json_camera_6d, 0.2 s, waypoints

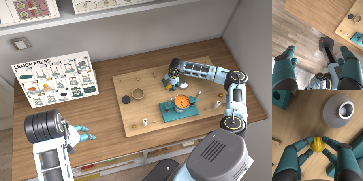R 215 -31 1303, 0 46 89, 70 63 -33, 20, tips 19 -18 130, 19 19 131, -19 19 131, -19 -20 130. L -202 181 650, 0 46 89, 72 -61 32, 112, tips 19 66 131, 19 -66 131, -19 -66 131, -19 66 131. Base. Camera 2047, 0 -46 -89
{"right": {"position": [0.215, -0.031, 1.303], "rotation": [0.714, -0.624, 0.318, 0.700, 0.634, -0.329], "gripper": 0.020, "thumb": [0.019, -0.018, 0.130], "index": [0.019, 0.019, 0.131], "middle": [-0.019, 0.019, 0.131], "ring": [-0.019, -0.020, 0.130]}, "left": {"position": [-0.202, 0.181, 0.650], "rotation": [-0.692, -0.641, 0.333, 0.722, -0.614, 0.319], "gripper": 0.112, "thumb": [0.019, 0.066, 0.131], "index": [0.019, -0.066, 0.131], "middle": [-0.019, -0.066, 0.131], "ring": [-0.019, 0.066, 0.131]}, "base": [0.000, 0.000, 0.000]}

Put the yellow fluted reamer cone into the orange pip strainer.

{"right": {"position": [0.220, -0.047, 1.237], "rotation": [0.714, -0.624, 0.319, 0.700, 0.633, -0.330], "gripper": 0.005, "thumb": [0.018, -0.008, 0.127], "index": [0.019, 0.002, 0.124], "middle": [-0.019, 0.002, 0.124], "ring": [-0.019, -0.003, 0.124]}, "left": {"position": [-0.202, 0.182, 0.650], "rotation": [-0.692, -0.641, 0.333, 0.722, -0.614, 0.318], "gripper": 0.112, "thumb": [0.019, 0.066, 0.131], "index": [0.019, -0.066, 0.131], "middle": [-0.019, -0.066, 0.131], "ring": [-0.019, 0.066, 0.131]}, "base": [0.000, 0.000, 0.000]}
